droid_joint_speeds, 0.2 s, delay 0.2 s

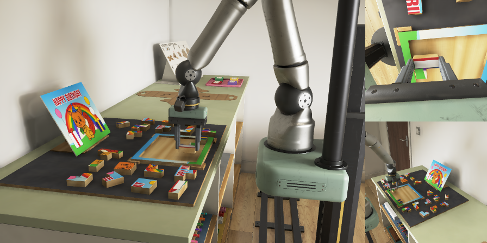R joints -37 12 -12 135 4 34 111, 351 149 858, 0 0 -100, 100 0 0, 50. Torso joints 443. Camera 124 1250 1242, 21 -94 -26, -98 -22 0

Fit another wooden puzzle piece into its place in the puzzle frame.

[0.00, 0.02, 0.00, 0.00, 0.01, -0.02, -0.01, 0.63, 0.000]
